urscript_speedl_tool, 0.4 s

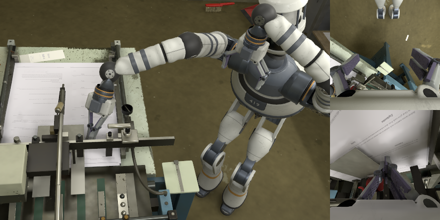R -118 1025 818, -21 84 -50, 92 0 -39, 0. L 354 794 932, 0 100 0, 81 0 -59, 120. Camera 1863, 9 72 68, 99 -13 0

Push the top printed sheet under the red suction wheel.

speedl(in_tool([-0.004, 0.003, 0.002, 0.00, 0.00, 0.00]), a=5) # right
rq_move(254) # right
speedl(in_tool([0.000, 0.000, 0.000, 0.00, 0.00, 0.00]), a=5) # left
rq_move(0) # left
